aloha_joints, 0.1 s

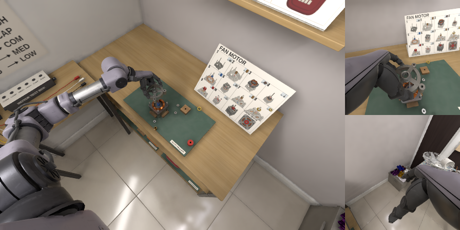R joints -3 7 135 -21 -100 67, 403 -362 246, 31 13 -94, 38 -92 0, 96, tips 15 -12 123, 26 105 124, 5 106 125, -16 106 122, -40 102 103. L joints -7 56 108 64 -51 31, 480 427 190, 3 -47 -88, -99 -16 5, 51, tips 15 -2 125, 25 -93 126, 5 -45 63, -12 -42 56, -28 -40 51. Torso joints 480. Base. Head 43 63. Camera 206 43 833, 33 31 -89, 68 -73 0
[-0.121, 0.984, 1.882, 1.120, -0.895, 0.542, 0.53, 0.015, -0.002, 0.125, 0.025, -0.093, 0.126, 0.005, -0.045, 0.063, -0.012, -0.042, 0.056, -0.028, -0.040, 0.051, -0.051, 0.121, 2.349, -0.372, -1.748, 1.162, 1.00, 0.015, -0.012, 0.123, 0.026, 0.105, 0.124, 0.005, 0.106, 0.125, -0.016, 0.106, 0.122, -0.040, 0.102, 0.103, 0.480, 0.000, 0.000, 0.000, 0.754, 1.101]

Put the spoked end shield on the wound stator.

[-0.123, 0.976, 1.885, 1.103, -0.895, 0.553, 0.38, 0.018, -0.023, 0.124, 0.023, -0.072, 0.126, 0.005, -0.045, 0.063, -0.011, -0.041, 0.057, -0.027, -0.040, 0.051, -0.051, 0.122, 2.349, -0.372, -1.748, 1.162, 1.00, 0.015, -0.012, 0.123, 0.026, 0.105, 0.124, 0.005, 0.106, 0.125, -0.016, 0.106, 0.122, -0.040, 0.102, 0.103, 0.480, 0.000, 0.000, 0.000, 0.754, 1.101]
